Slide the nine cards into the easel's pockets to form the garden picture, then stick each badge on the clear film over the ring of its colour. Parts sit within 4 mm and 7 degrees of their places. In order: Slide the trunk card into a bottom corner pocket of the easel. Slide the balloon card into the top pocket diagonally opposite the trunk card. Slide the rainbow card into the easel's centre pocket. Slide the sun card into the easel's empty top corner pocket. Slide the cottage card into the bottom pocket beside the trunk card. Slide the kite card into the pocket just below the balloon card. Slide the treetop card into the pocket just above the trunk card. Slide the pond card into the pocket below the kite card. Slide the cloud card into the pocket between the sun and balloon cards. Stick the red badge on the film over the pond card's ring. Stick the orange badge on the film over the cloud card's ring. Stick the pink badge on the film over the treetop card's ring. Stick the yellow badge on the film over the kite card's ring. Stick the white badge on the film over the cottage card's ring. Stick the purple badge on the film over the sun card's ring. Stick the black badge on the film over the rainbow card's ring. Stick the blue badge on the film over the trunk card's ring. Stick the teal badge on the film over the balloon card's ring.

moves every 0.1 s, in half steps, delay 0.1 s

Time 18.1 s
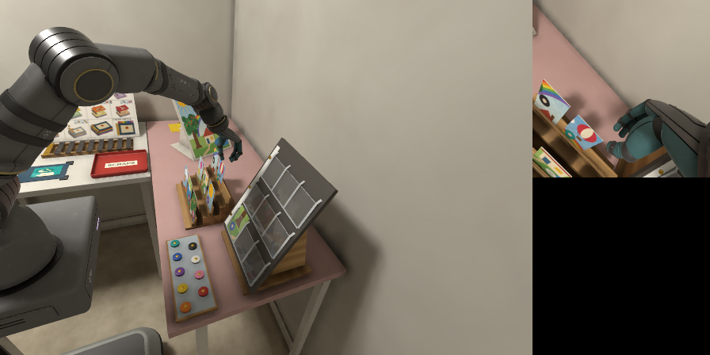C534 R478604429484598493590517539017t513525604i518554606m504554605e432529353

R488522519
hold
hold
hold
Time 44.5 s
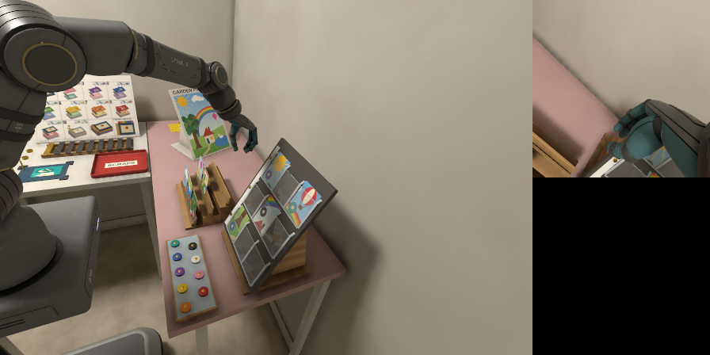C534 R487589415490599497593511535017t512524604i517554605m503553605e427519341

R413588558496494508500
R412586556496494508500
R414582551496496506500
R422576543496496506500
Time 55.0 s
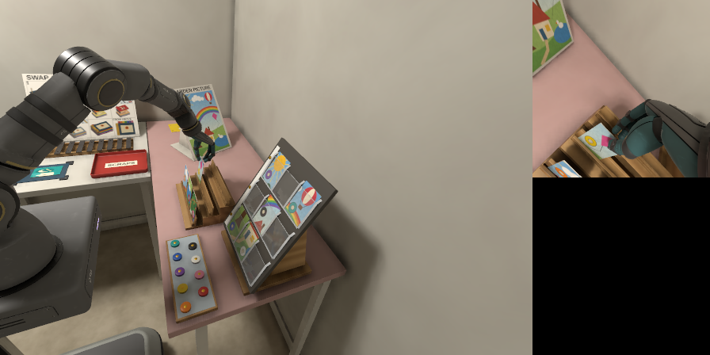C534 R455619446484598493590518539006t512529604i518548606m503548605e425535367

Rt500504500i500494499m500495500
Rt500505500i500496499m500496500
Rt500501499m500500499
Rt501505498i500496499m500499499
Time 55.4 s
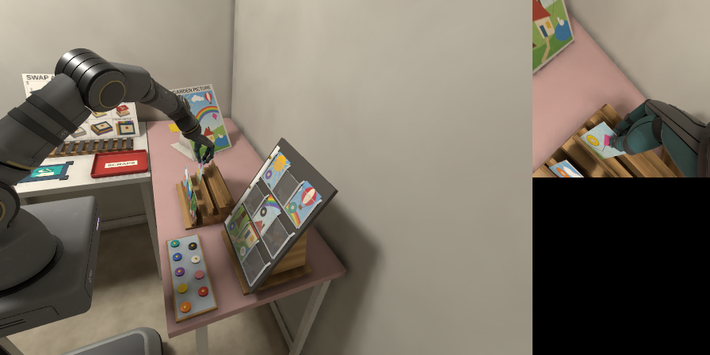C534 R454620446484598493590517539000t512532605i518543606m503544606e425535367

R501498497t501509496i499493497m500498498
R502488499t501511496i499492497m500497499
R504476499
R507456502m501497499
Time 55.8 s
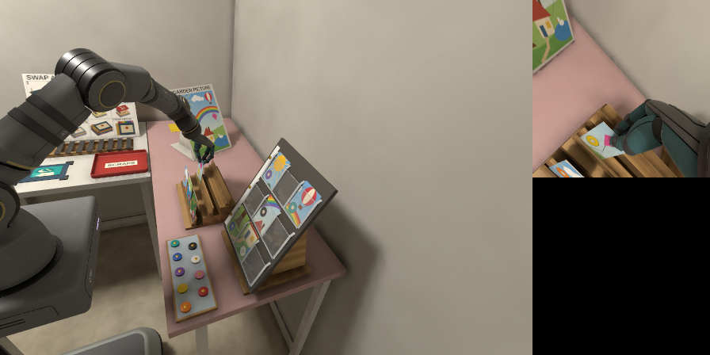C534 R454619446484598493590517539000t512534604i517543605m503544605e425535367

R512442498
R518438485
R527444462
R537448433499500498500
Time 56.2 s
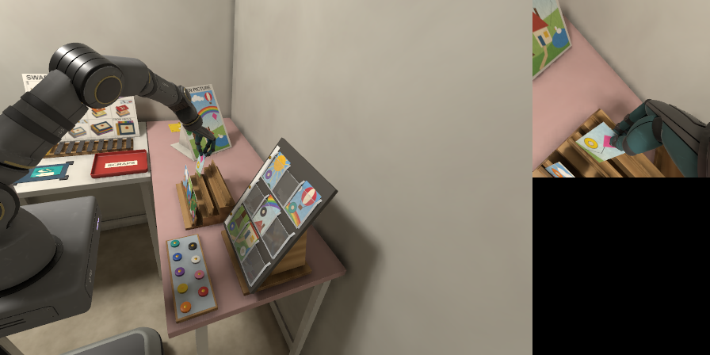C534 R457610445484598493590517539000t512534604i517542605m504544605e425531363

R548448410499502496500
R556448396500504496500
R563450392500504496500
R564454391500504496500
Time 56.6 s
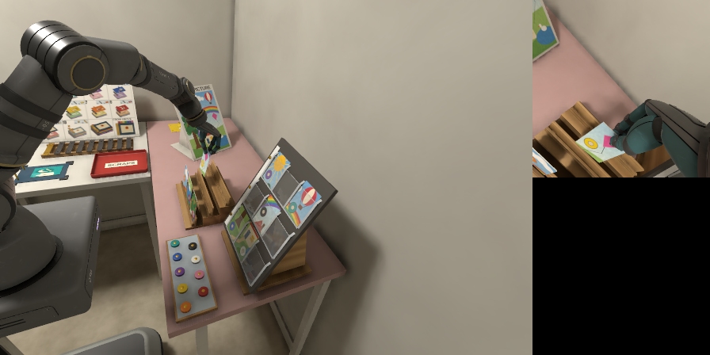C534 R465602431486599494591515538000t512534604i517542605m504544605e423521351

R566456390499504496500
R566456390498504494500
R569456392498504494500
R571458393498504494500e484478444
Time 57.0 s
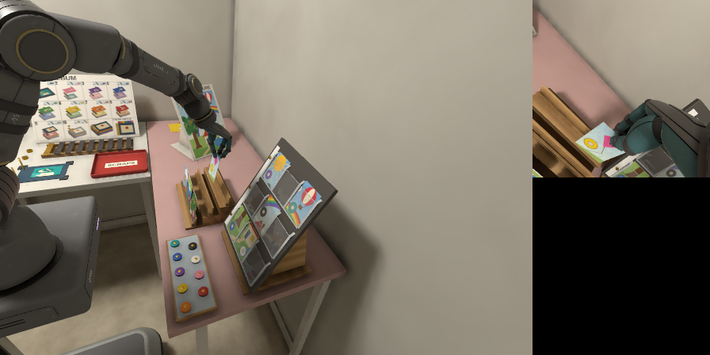C534 R476594413489599494592512536000t512534604i517542605m504544605e419515340

R572460395499506496500
R575460396500506496500
R575460396500504494500
R577462395500504494500
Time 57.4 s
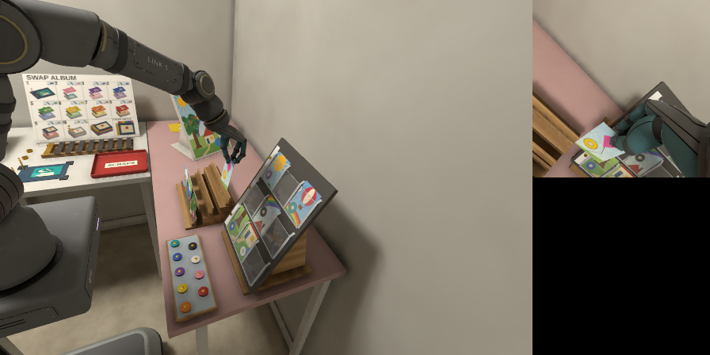C534 R488587395492600494594510534000t512534604i517542605m504544605e417512332

R577462397500504494500
R580464398500504494500
R581464400498504494500
R583468401499504496500
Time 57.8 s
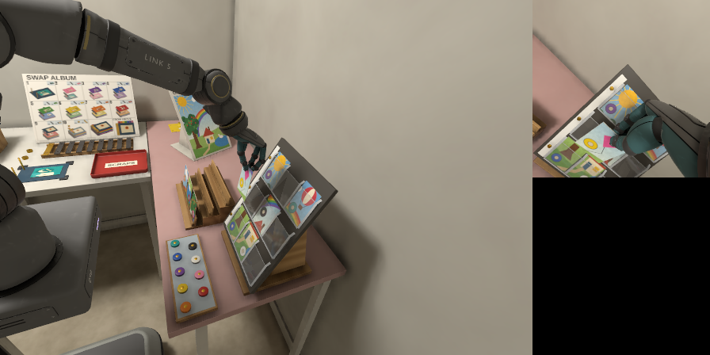C534 R502581378495600495595506532000t512534604i517542605m504544605e418512327

R584470403499504496500
R582476410500504496500
R575482421500504496500
R561494441
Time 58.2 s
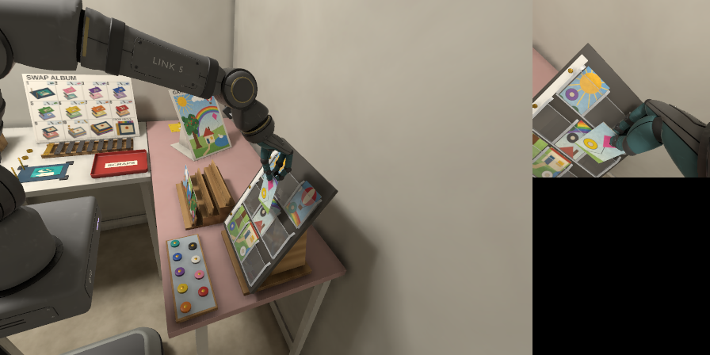C534 R516576362497600494595504529000t512534604i517542605m504544605e423514323

R547504459
R528506477499500498500
hold
R505500496t502510497m500496498
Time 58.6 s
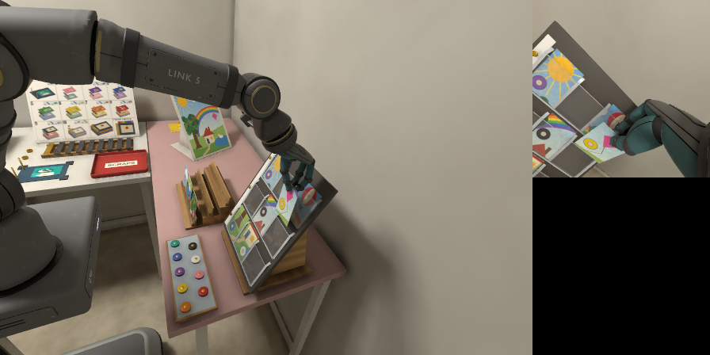C534 R523576355498600494596503529000t512534604i517542605m504544605e427517321

R502500499
hold
hold
hold
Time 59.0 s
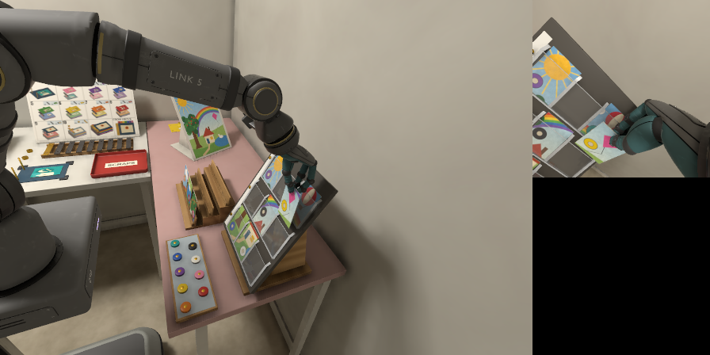C534 R524577355499600494596503529000t513534604i517542606m504544605e427517321

hold
hold
R500500500
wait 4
R500500500
hold
hold
R503512501503502497500
R503524501504506494500
R504528500504506494500
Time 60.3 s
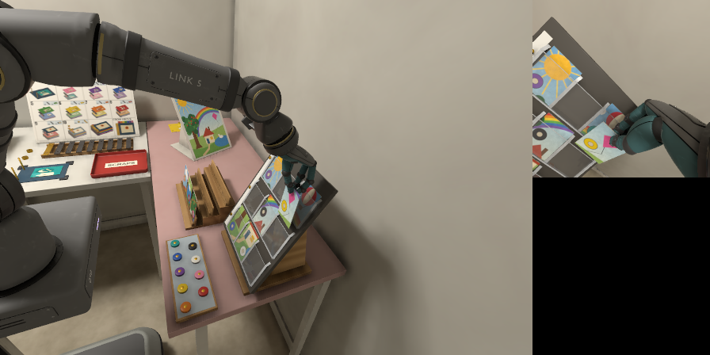C534 R524578356500600495596501528000t513534604i517542606m504544605e427517321

R503524503
R502514506501500497500
R500510506502498499500
R501506504505490502500
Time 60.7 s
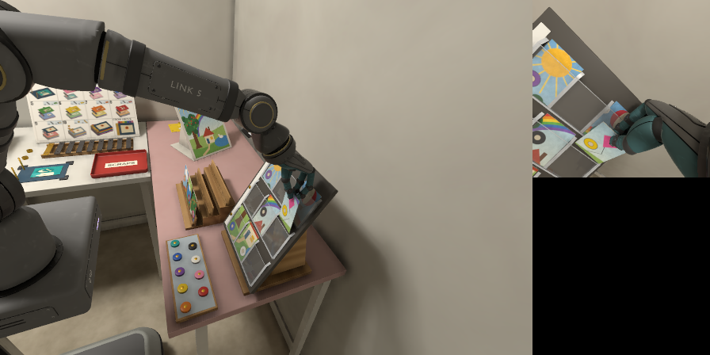C534 R524582356502600496596499527000t513534604i517542606m504544605e427517322

R506506498510482503500e517512466
R506506493510484503500
R502508493
R499506498503496501500
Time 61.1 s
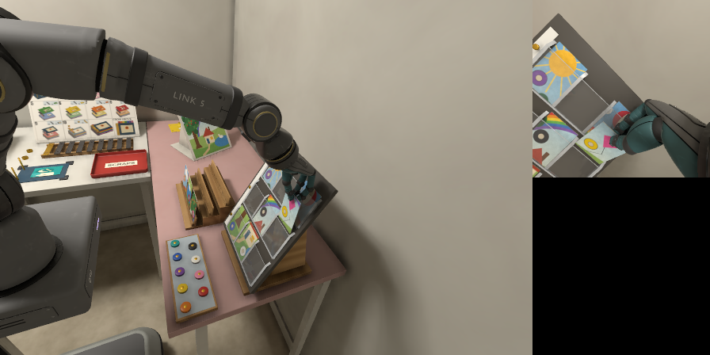C534 R525583356500600501594499534000t513534604i517542606m504544605e430518317

hold
hold
hold
R499506496t501505498i500497499m500498499
R496512495t499500500i500499500m500499500
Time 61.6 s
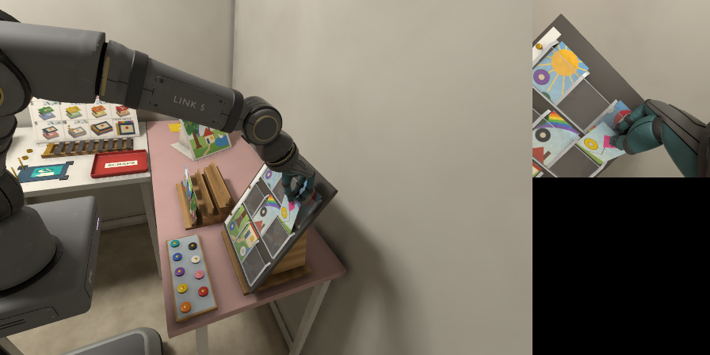C534 R525584356500600501594500535000t513534604i518543606m504544605e430518317

R496512495t500499500i500501500m500501500
Rt500498500i500501500m500502500
R499498498t500498500i500503500m500503500
R502490499t500498500i500507501m500503500
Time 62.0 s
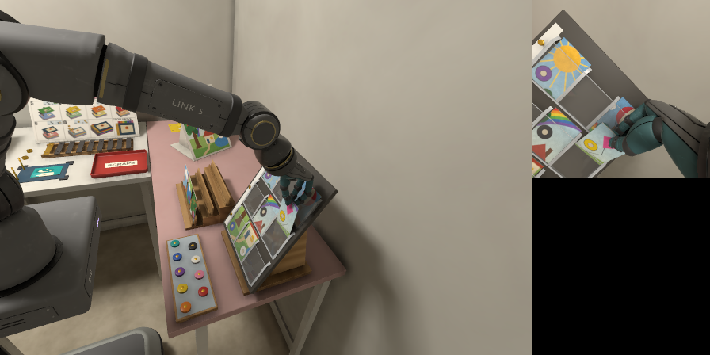C534 R524585355500600501594500535001t512531605i517542605m504546605e430518317

R503480501t500492500i500514500m500508500
R501472502i500514500
R489476506t501496500i500510500
R471490513501498502500i500502499
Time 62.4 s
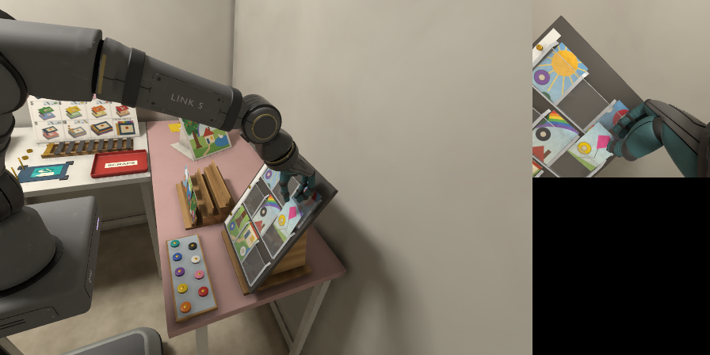C534 R524581356500600501594499535018t512524605i517555606m504553605e429518317

R446512528500498504500
R429530543
R416546556498498505500
R410554563496498508500
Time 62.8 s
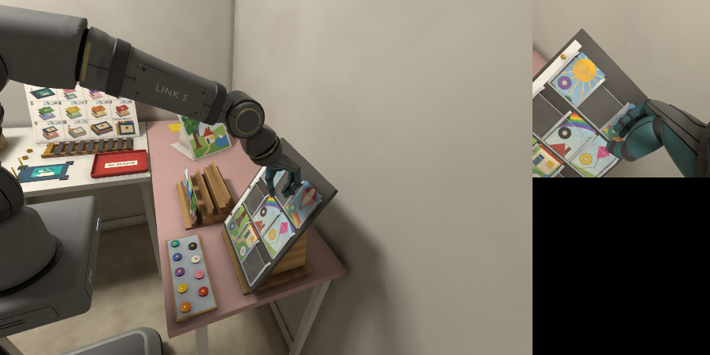C534 R513585362498600501593501536017t513524605i517554605m504554605e422514320

R409558565496498508500
R410560567496498508500
R410560569496498508500
R411560571497498510500
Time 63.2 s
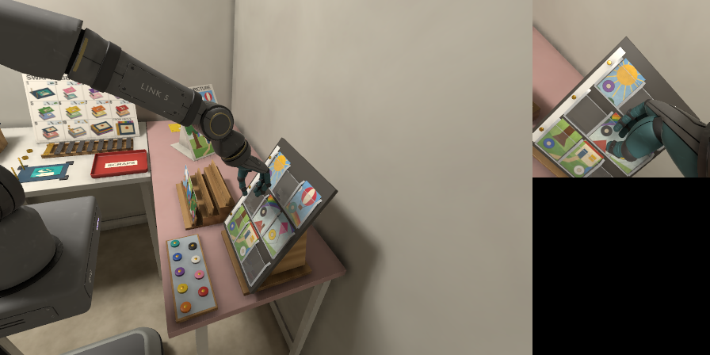C534 R497595373494600498593506537017t513524605i517554605m504554605e417511326

R411560571497498510500
R411560571496496508500
R411558571496496508500
R412556573496498508500
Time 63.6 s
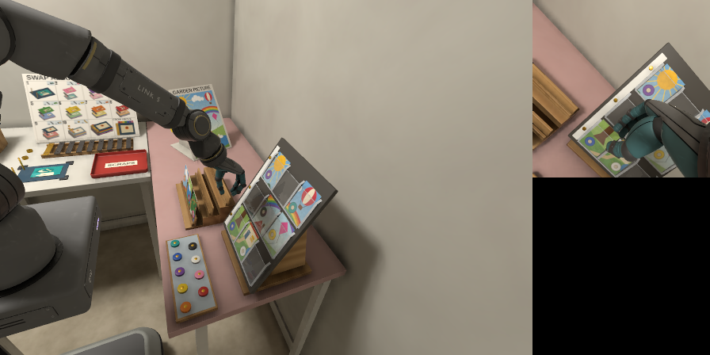C534 R482605386490599496592511538017t513524605i517554605m504554605e416511332

R412556573496498508500
R414554574496498508500
R420552568498498507500
R430548560498498505500e511516541
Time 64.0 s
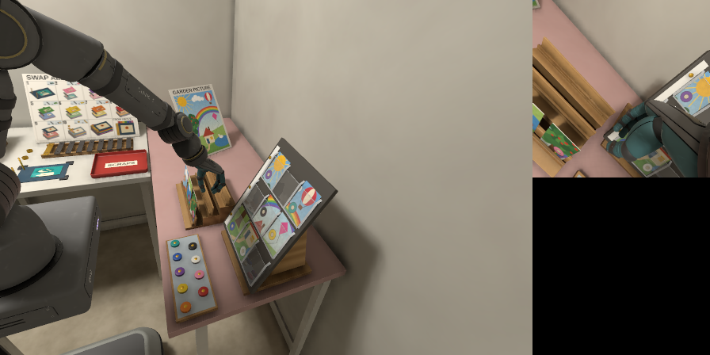C534 R467615398485599494591516539017t513524605i517554605m504554605e416513340

R447544541
R463538526
R479524512501500502500
R491512505
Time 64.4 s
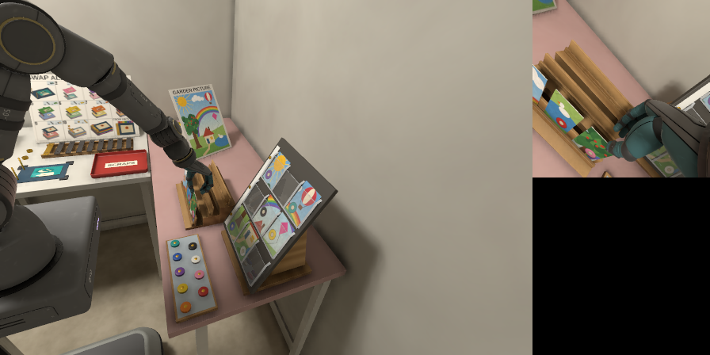C534 R459622404484598493590517540017t513524605i517554605m504554605e418516345

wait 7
R501500497
hold
hold
R499514496t500506500i500496500m500495500
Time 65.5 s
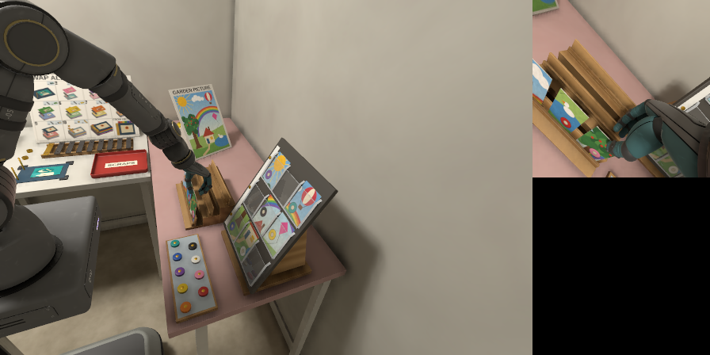C534 R459622404484598493590518540017t513524605i517554605m504554605e418516345

R498528494
R496532495t500506500i500495500m500495500
R497524497t500505500i500495500m500495500
R497512499t500505500i500495500m500495500
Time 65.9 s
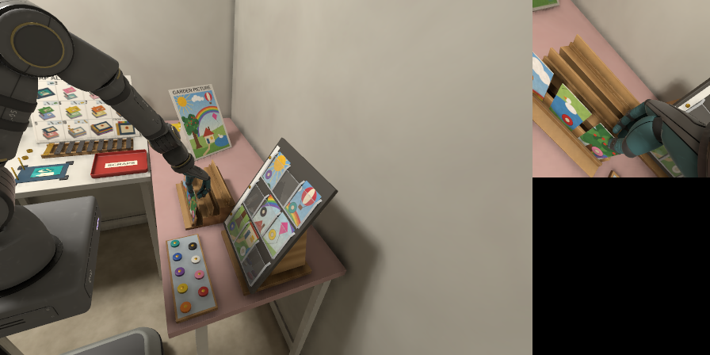C534 R458626403484598493590518539006t513530605i517549605m504548605e419517348

Rt500505500i500495500m500495500
R501502497t500505500i500495500m500496500
Rt500504498i500498499m500499499
Rt500508496i500496497m500498498
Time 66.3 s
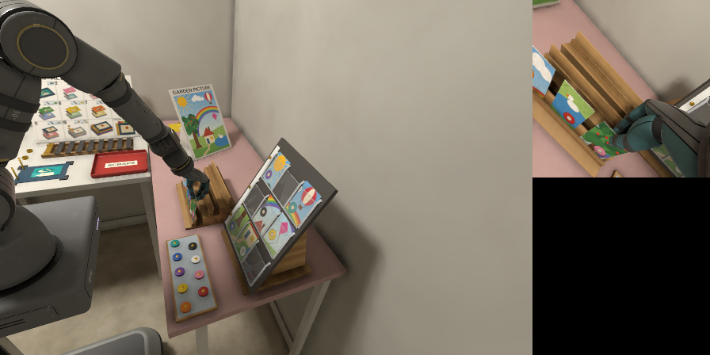C534 R458627403484598493590518540000t513534605i517545606m504544606e419517348

R501498497t501512495i500495497m500497498
R502488499t501511496m500497498
R504476500
R509458501t501509497i499494498m500496498
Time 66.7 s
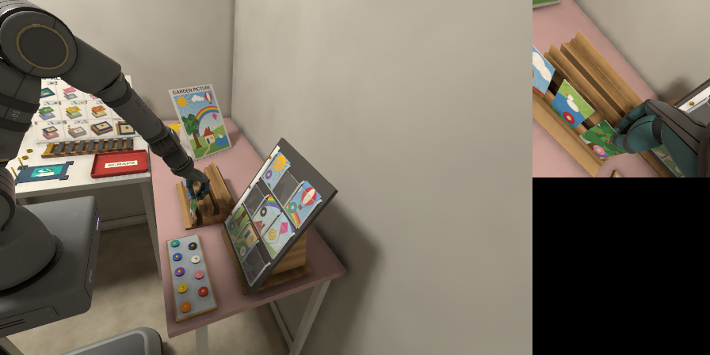C534 R458627403484598493590518540000t513535604i518545605m504545605e419517347

R513440501
R523424498499502498500
R537412491499504496500
R558408479500504494500
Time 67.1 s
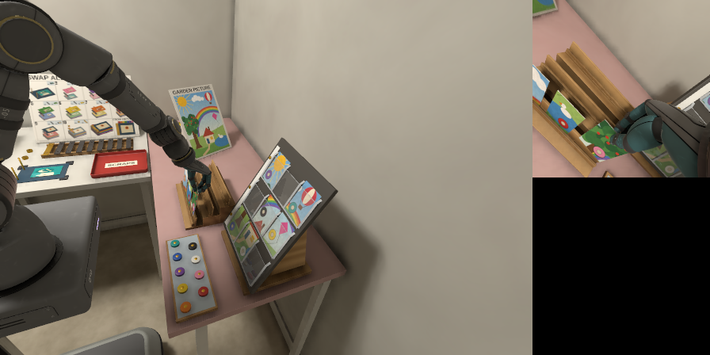C534 R461616403484599493591517539000t513535604i517545605m503544605e416513341

R576404468500506494500
R591406462501506491500
R597408462500508489500
R600412463500508489500
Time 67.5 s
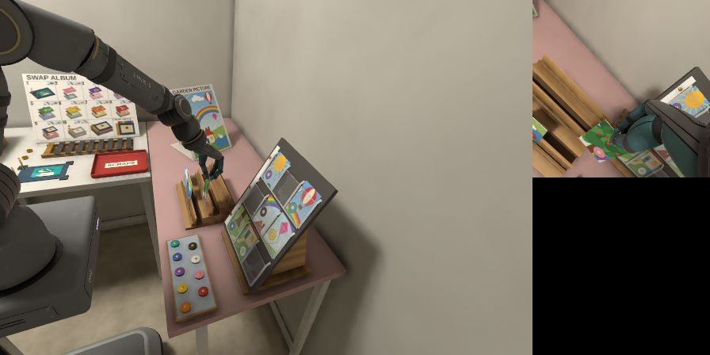C534 R474600398489599494592513536000t513535604i517545605m503544605e414511336

R601414463498508490500
R604416464498508490500
R607418465500506489500
R602428469500506489500
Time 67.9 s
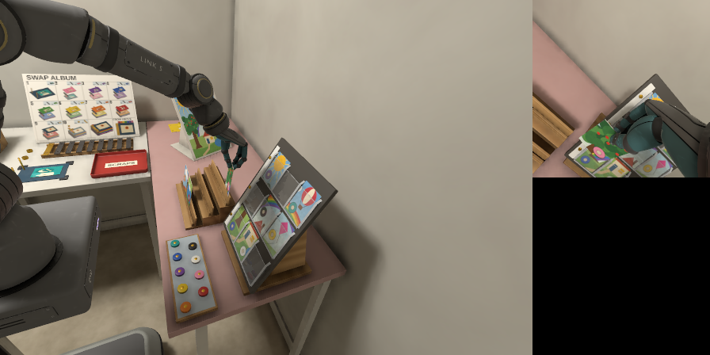C534 R491586393494600494595507531000t513535604i517545605m503544605e416512334

R595442474501506491500
R577464482
R559484487
R536496493
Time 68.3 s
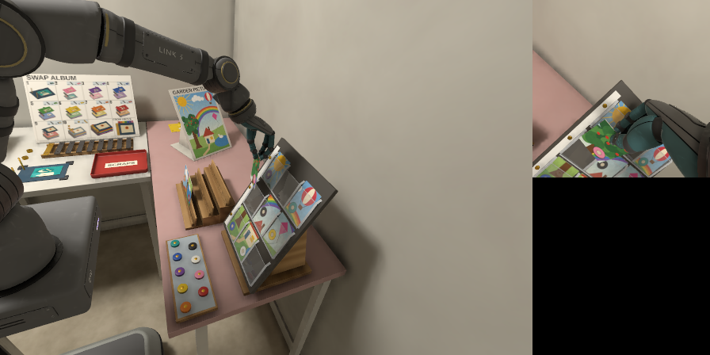C534 R506577389498600494596504529000t513535604i517545605m503544605e423515334

hold
hold
hold
R500500500
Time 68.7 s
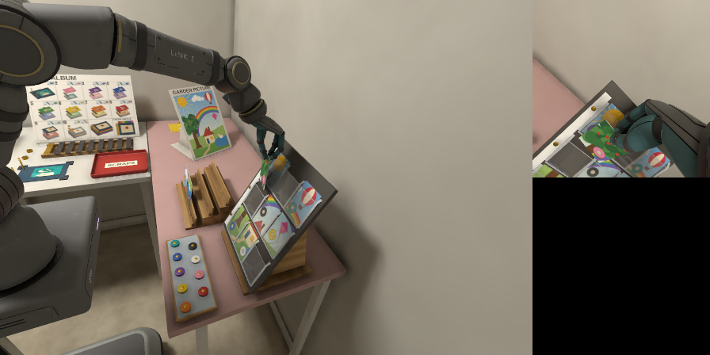C534 R509577388499600494596503529000t513535604i517545605m503544605e424516334

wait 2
R501512502500488500500
R501524502501478502500
R503530503501478502500
R503526503
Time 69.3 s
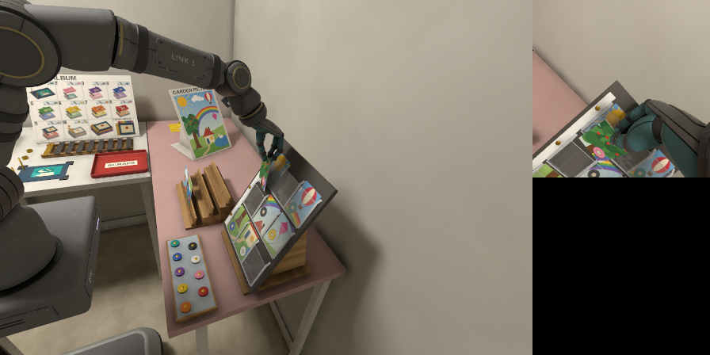C534 R510580389498600494593504537000t513535604i517545605m503544605e425516333

R500516506
R498508507501498502500
R503504501506490504500
R508504497510482505500
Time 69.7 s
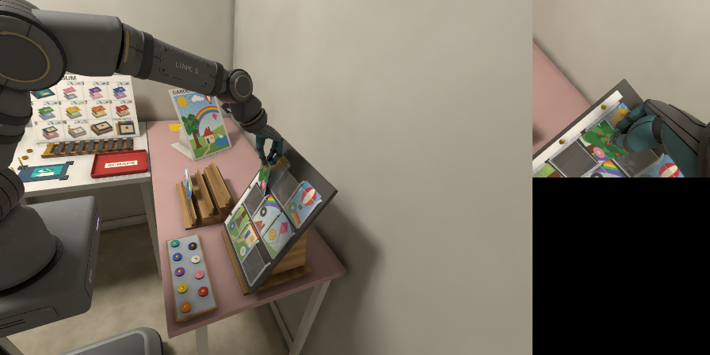C534 R509582390498600495591504540000t513535604i517545605m503544605e427517333

R508506493510484503500
R502508495505490502500
R499508496
Rt500509496i500493497m500498499
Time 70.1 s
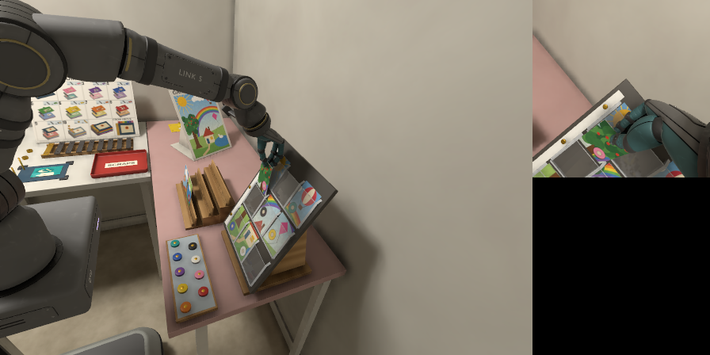C534 R510583389496600498588504547000t513535604i517545605m503544605e428517331

hold
hold
hold
R497504497502500499500t500507498i499496498
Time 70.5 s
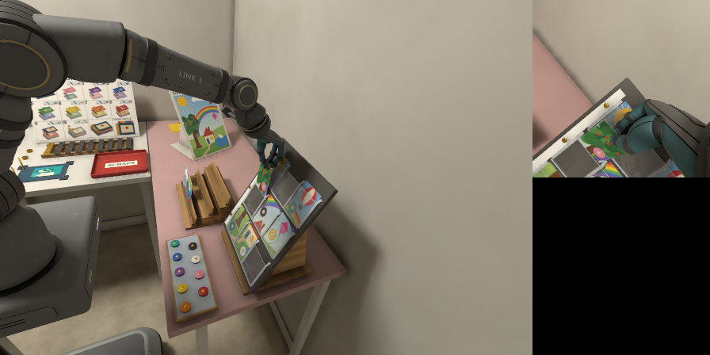C534 R510584389496600498588504547000t513535604i518544605m503544605e428517330

R496510495t500502500i500499500m500499500
R496510495t500499500i500501500m500501500e500500489
Rt500499500i500501500m500502500
R499498498t500498500i500502500m500502500
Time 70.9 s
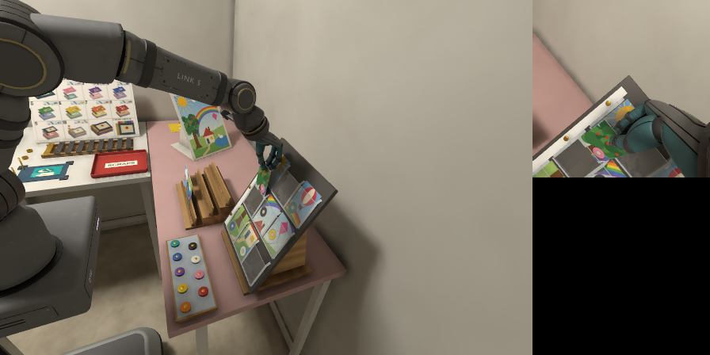C534 R509585389496600499588504547000t513533604i518546605m503545605e428517329

R502490499t500498500i500502500m500503500
R503480501t500494500i500505500m500506500
R503472501t500493500i500506500m500507500
R489478504i500506500
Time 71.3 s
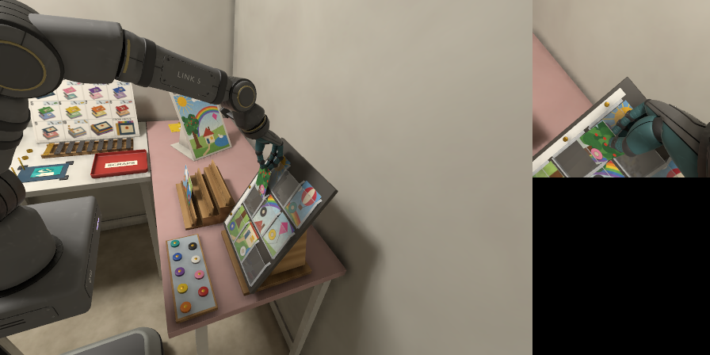C534 R510583389496600499588504547009t513529604i518550605m503551605e428517329

R470490507t500496500
R445514518499502503500
R426534531500502504500
R413552542498504505500
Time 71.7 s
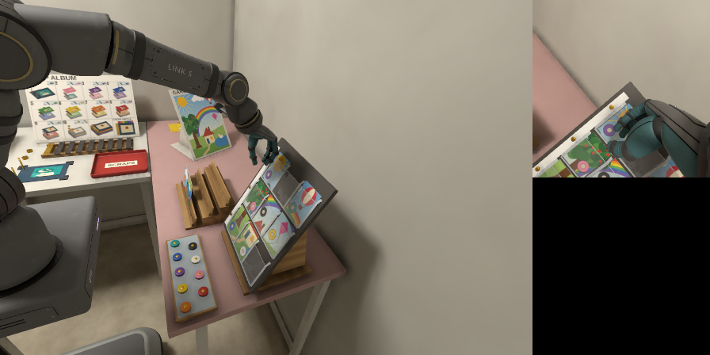C534 R502583392496600499588504547016t513525604i518554605m503554605e423515330

R407562549498504505500
R406566552496504506500
R407568553496504508500
R407568555496504508500
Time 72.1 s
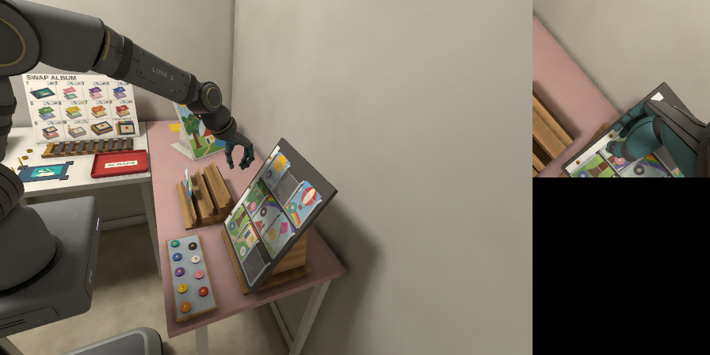C534 R486594400492600497589508544016t513525604i518554605m503554605e419513335

R407568555496504508500
R408568557496504508500
R409566559496504506500
R409566561496504506500
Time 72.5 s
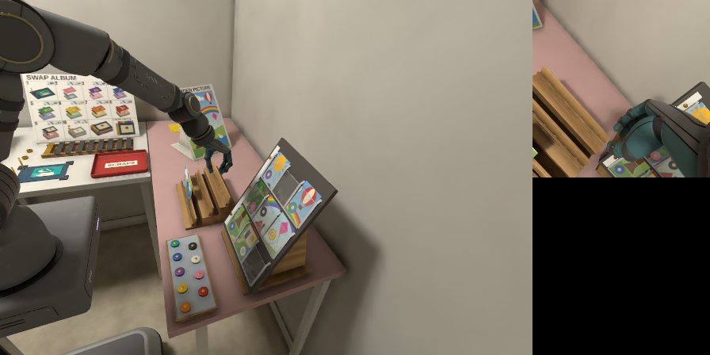C534 R470606410488599495590513542016t513525604i518554605m503554605e418515342

R411562560496504506500
R418560556498504505500
R429554550498502505500
R447548536
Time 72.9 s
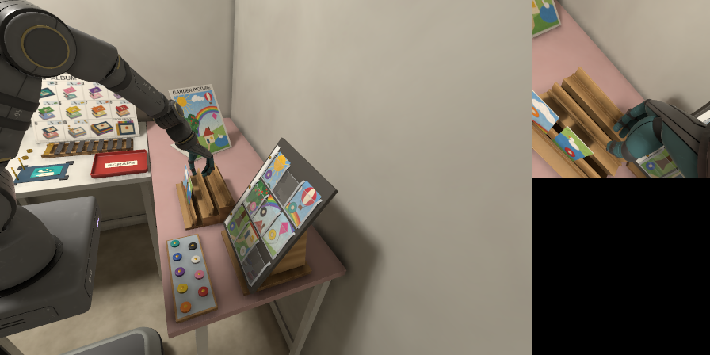C534 R455617420485599493590516540016t513525604i518554605m503554605e417518351

R465540521
R483526511
hold
hold
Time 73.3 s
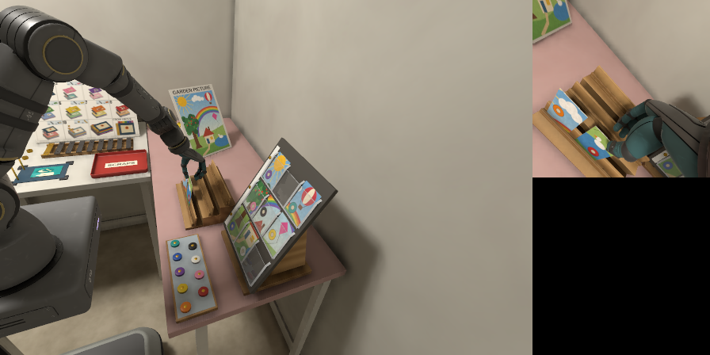C534 R451622423484598493590517540016t513525604i518554605m503554605e417521356

R501500497
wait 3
R499516496500502500500t500505500i500496500m500495500
R496530495e510512511
R496534495t500505500i500496500m500495500e511514513
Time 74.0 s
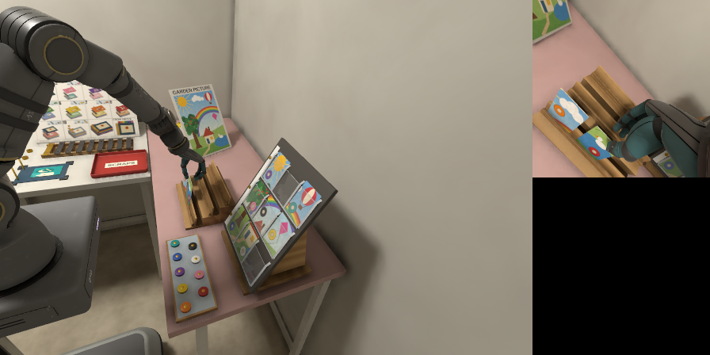C534 R450623422484599493590517539012t513527604i518552605m503551605e418521357

R497524497501500502500t500505500i500495500m500495500e508510510
Rt500504500m500495500
R499504498t500504500i500495500m500495500
Rt500505500i500495500m500496500
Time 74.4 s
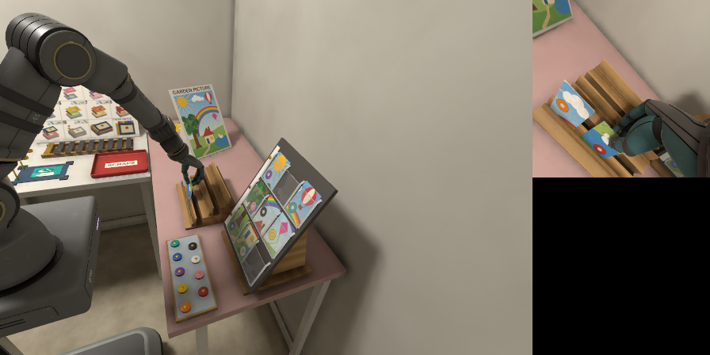C534 R450628422484598493590518539001t513532605i518547605m503545605e419523358

Rt500504500m500499500
Rt500504498i500498499m501499499
Rt501508497i499497498m501497498
R504490499t501510496i499495497m501496498
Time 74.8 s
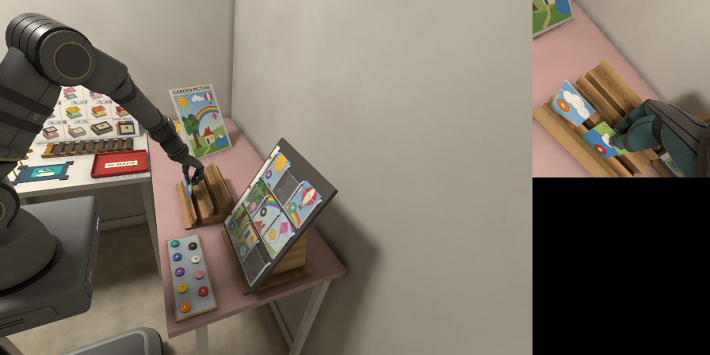C534 R450628422484598493590518539000t513534605i518544606m503544606e419523358

R504476500m500496498
R509456501t501510496i500494498m500495498
R511442500
R519436489
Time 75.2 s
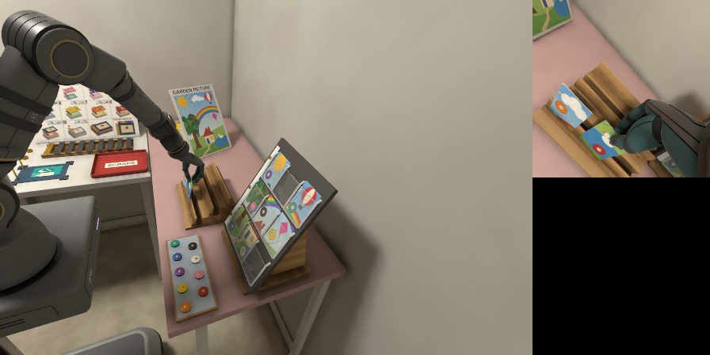C534 R450623422484598493590518539000t513535604i518545605m504544605e418521355

R528438471499502498500
R543442442
R555444418500504496500
R566450401500504496500
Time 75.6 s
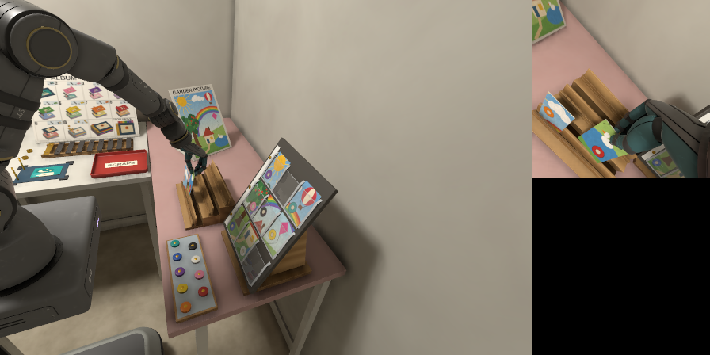C534 R456613417485599493591517538000t513535604i518544605m504543605e416515347

R570454395500506494500
R574460394500506494500
R577462395500506494500
R578466394499504492500
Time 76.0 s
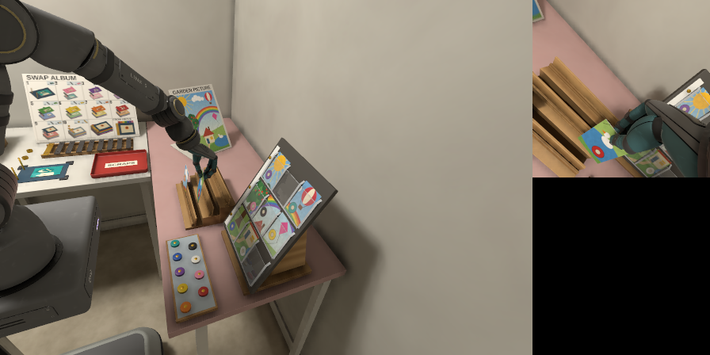C534 R468605399488599494593513536000t513535604i518544605m504543605e411511337

R580468394497504492500
R583472395497504492500
R584474397500506494500
R585476396500506494500
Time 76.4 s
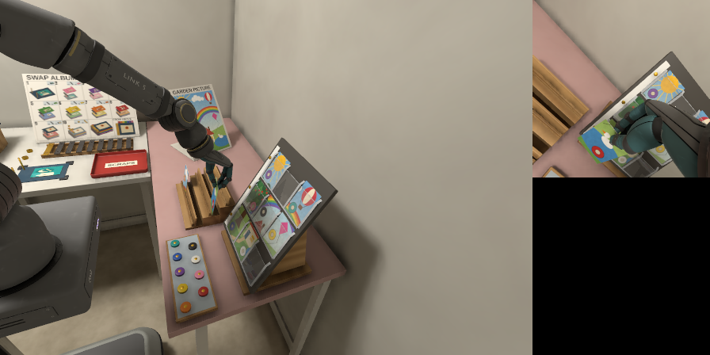C534 R481600382492599494594509533000t513535604i518544605m504543605e410509331

R586478398500506494500
R589482399499506492500
R589488401
R588494410500504494500
